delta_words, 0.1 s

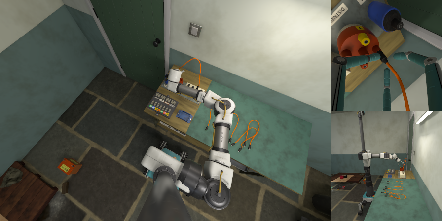R 95 916 693, 13 77 62, 8 -64 77, 34, tips 0 -23 200, 21 12 200, -20 12 199. Base. Camera 1069, 0 93 36, 100 0 0

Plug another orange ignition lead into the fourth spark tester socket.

R near 4 close 1t500500500i500500500m500500500 B500500500
